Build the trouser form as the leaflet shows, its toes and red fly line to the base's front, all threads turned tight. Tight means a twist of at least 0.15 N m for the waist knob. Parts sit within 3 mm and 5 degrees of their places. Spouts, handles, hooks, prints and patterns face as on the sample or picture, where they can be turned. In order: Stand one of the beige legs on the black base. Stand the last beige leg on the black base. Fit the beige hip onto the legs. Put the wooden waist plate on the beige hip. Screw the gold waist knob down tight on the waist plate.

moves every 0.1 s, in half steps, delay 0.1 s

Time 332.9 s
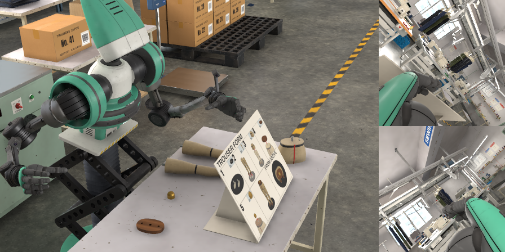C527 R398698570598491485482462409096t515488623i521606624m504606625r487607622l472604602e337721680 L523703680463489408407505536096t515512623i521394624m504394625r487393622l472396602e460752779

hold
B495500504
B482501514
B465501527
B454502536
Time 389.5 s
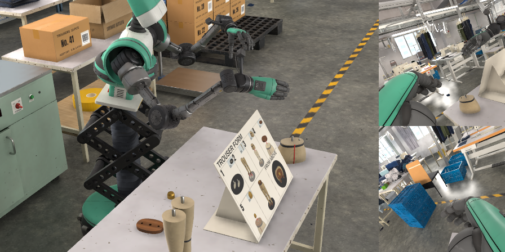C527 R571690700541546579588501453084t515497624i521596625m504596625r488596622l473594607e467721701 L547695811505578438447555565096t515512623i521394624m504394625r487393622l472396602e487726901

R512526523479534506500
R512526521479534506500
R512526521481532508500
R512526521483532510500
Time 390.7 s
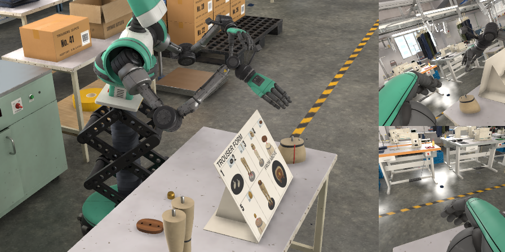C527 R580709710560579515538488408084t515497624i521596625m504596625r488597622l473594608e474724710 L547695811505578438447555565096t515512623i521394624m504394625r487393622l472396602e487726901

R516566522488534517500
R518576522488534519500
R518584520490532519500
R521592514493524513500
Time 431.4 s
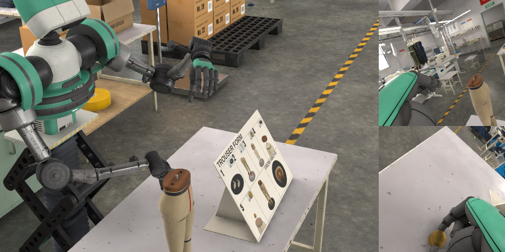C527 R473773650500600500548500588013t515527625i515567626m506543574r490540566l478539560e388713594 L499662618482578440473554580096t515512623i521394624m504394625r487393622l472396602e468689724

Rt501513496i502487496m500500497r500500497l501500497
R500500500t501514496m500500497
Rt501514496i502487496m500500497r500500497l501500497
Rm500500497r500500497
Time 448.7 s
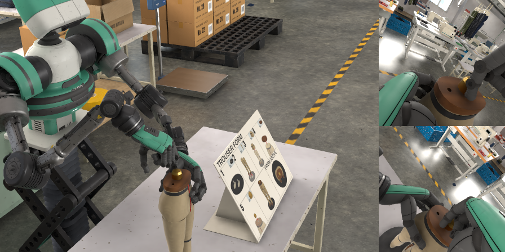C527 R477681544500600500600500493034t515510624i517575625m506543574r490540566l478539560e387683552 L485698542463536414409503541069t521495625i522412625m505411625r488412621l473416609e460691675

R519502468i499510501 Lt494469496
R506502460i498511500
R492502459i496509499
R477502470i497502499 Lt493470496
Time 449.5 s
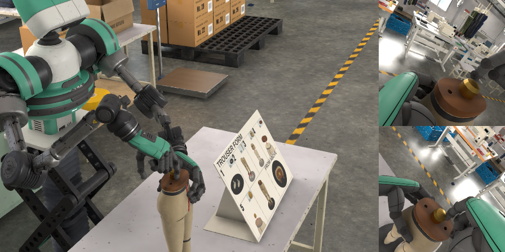C527 R473681538500600500600500492044t515509624i512593624m506543574r490540566l478539560e383683550 L485698542463536415409503541069t519499624i522415626m505414625r488414621l473416609e460691675

R497502534i503487501 Lt498465496m499506499r499504500
R513504533i503491500
R526506525i503498500
R531504509i502502501 Lt496468497i498517499m499509500r500505500
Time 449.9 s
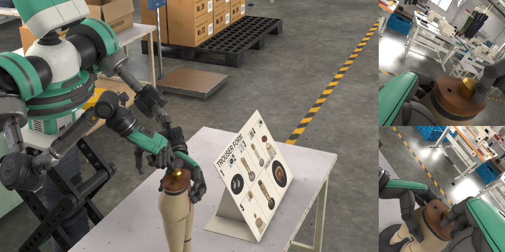C527 R474681544500600500600500492035t515509624i515577625m506543574r490540566l478539560e384684551 L485698542463537414409503541069t521496624i523412625m505412625r488413621l473416609e460691675

R531502495i501505501
R526502481i500507501
R519502468i499510500 Li498519499m500511499
R506502460i498512500
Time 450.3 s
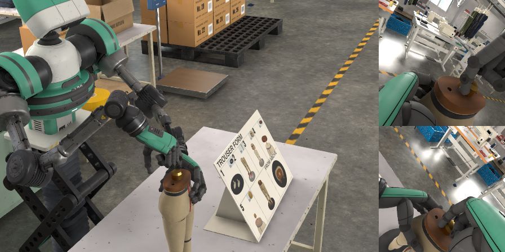C527 R479681543500600501600500494036t515510624i519578626m506543574r490540566l478539560e388682552 L485698542463536414409504541069t522495625i522411625m505411626r488412621l473415609e459691674

R492502459i498510500 Lt493470496
R477502470i498503500
R468502483i497497500
R468502499i497493500
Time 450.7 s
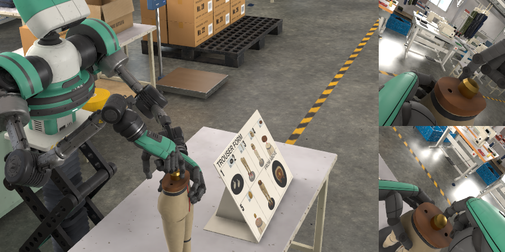C527 R476681537500600500600500493044t515509624i516595625m506543574r490540566l478539560e385682550 L485698542463536414409504541069t520497625i522414626m505413625r488413621l473416609e459691675

R473502513i498489500 Lt494467496i499516499m499508499
R483502524i501487501e489516505
R495502534i503486501 Lt498465496i498514499m499506499r499504500
R513504535i503490500
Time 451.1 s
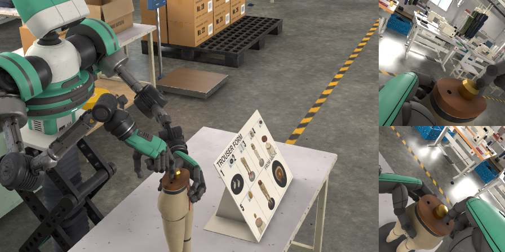C527 R472681540500600500600500491038t515509624i513582625m506543574r490540566l478539560e383684551 L486698543463537414409503540069t520498624i522414626m505413625r488414621l473416609e460691676

R525504527
R531502507 Lt496468497i498518499m499509499r500505500
R531502495i501504501
R526502481i500508501
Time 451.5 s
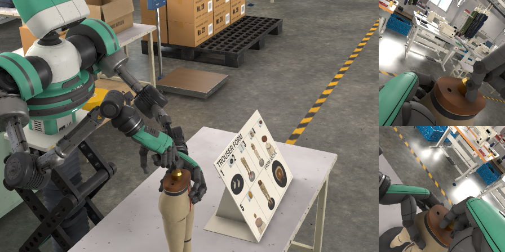C527 R477681544500600500600500493033t515509624i516573624m506543574r490540566l478539560e387684552 L485698542463536414409504541069t521495624i522412626m505411625r488412622l473416609e460691675

R521504470i499512501
R531504469i498513501 Lt494470496m500511499
R541502476i498511500
R531498489i497505500
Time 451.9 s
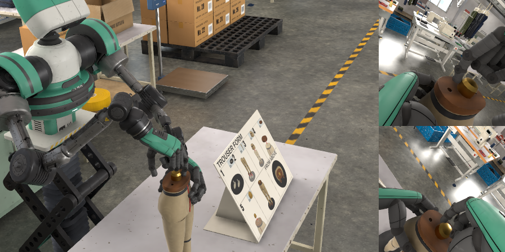C527 R483681540499600500600501493040t515510624i516587626m506543574r490540566l478539560e392680553 L485698542463537414409504541069t521496625i522412626m505411625r488412621l473416609e459691675

R514500497i499499500
Ri500496500
hold
Ri500498500 Lt493469496m499510499
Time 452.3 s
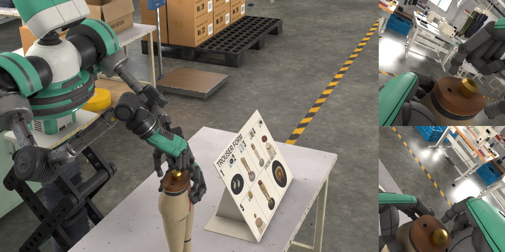C527 R484681540500600500600500493039t515509624i515585626m506543574r490540566l478539560e393680553 L485698542463536414409504541069t521496625i522412626m505412625r488413621l473416609e459691675

R494502497
R488502499
R482502498
R482502498
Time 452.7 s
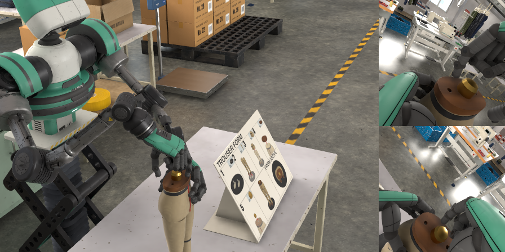C527 R482681540500600500600500493039t515509624i515584626m506543574r490540566l478539560e391681552 L485698542463536414409503541069t521496625i522412626m505412625r488413621l473416609e459691675

R481502490
R478502480
R472502477
R467502485i500496500
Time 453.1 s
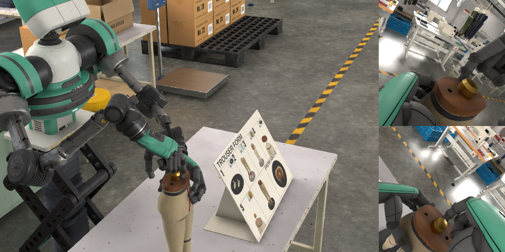C527 R478681537500600500600500493042t515509624i515589625m506543574r490540566l478539560e387682551 L485698542463536414409503541069t520497624i522413626m505412625r488413621l473416609e459691675

R460502496i500493500 Lt493468496i499517498m500509499
R457502510i501492500
R471502529i502491500
R494502544i501498500
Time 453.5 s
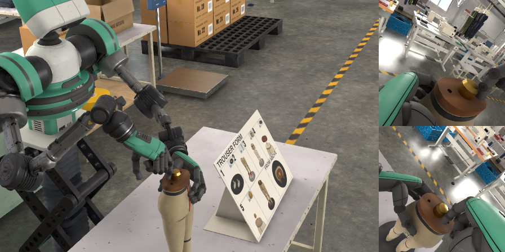C527 R470681539500600500600500492038t515509624i515582625m506543574r490540566l478539560e381685550 L485698542463536414409503541069t520497624i522413625m505413625r488414621l473416609e460691675

R519500546i500502500
R541502536
R553502513
R555502491
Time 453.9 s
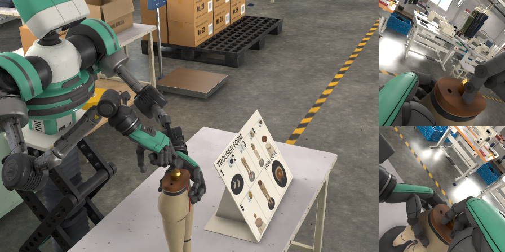C527 R476681546500600500600500493039t515510624i515584625m506543574r490540566l478539560e386684552 L485698542463536414409503541069t520497624i522413625m505413625r488413621l473416609e460691675

R551500469
R547498456
R530498463
hold
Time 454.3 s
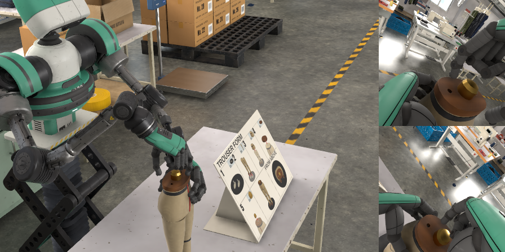C527 R485681540499600501600501493039t515510624i515584625m506543574r490540566l478539560e393679553 L485698542463536414409503541069t520497624i522413625m505413625r488413621l473416609e460691675

hold
hold
hold
R502502498500494500500t500502500i500497500 Lt492467496i499516499m499508499r501505500
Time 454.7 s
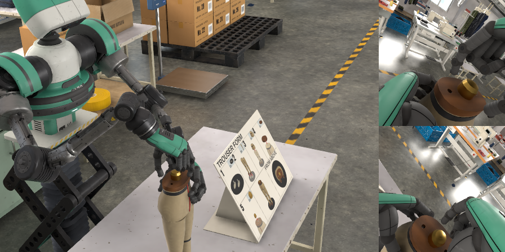C527 R485681540500600500600500493039t515510624i515584625m506543574r490540566l478539560e393680553 L485698542463537415409503541069t520497624i522413625m505413625r488413621l473416609e460691675

R502502498500486500500t500508500i500492500
R502500498500480500500t500512500i500488500
R500500498500476500500t500511500i500489500
R500502500500478500500t500504500i500495500
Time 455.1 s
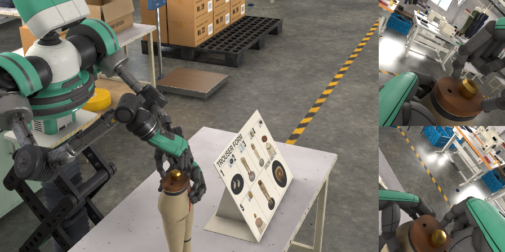C527 R485681540500600500600500505023t515520624i515573625m506543574r490540566l478539560e394679553 L485698542463537415409503541069t520497624i523413625m505412625r489413621l473416609e460691675

R502502500500484500500t500502500i500497500
Rt500498500i500499500
Rt501505499i501493499m500500499r500500499l501500499
Rt500502500i500499500m500501500r500501500l501500500
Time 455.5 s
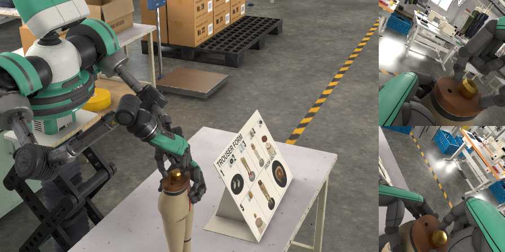C527 R485681540500600500599500513020t515521624i515569625m507543574r490540566l479539560e394678553 L485698542463536415409503541069t520497624i523413625m505412625r489413621l473416609e460691675

Rt500505499i500496499
Rt500509498i501492498m500500497r500500497l500501498
Rt501514497i502486497r500500497l501500497
Rt501513497i502486496m500500497r500500497l501500497
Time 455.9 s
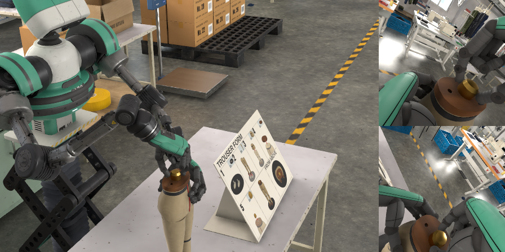C527 R485681540500600500599500512011t515528623i516565625m507543571r490540563l479539557e394678553 L485698542463536415409503541069t520497624i523413625m505412625r489413621l473416609e460691675

Rt501513497i502486496m500500497r500500497l501500497
Rt501514497i502485496m500500497
Rm500500497r500500497l500500498
R500500498m500500497r500500497l500500498
Rm500500497l500500498
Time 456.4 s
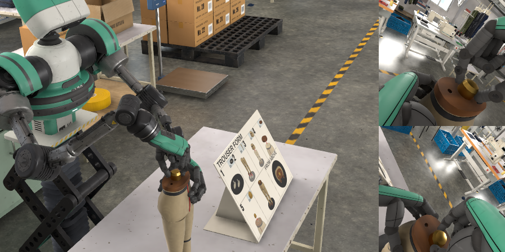C527 R485681540500600500599500512010t515529624i516565625m507544567r490540560l479539554e394678553 L485698542463537415409503541069t520497624i523413625m505412625r489413621l473416609e460691675

Rm500500497r500501497l500501498
hold
Rm500501498l500501499
hold
Rr500501499l500501499
hold
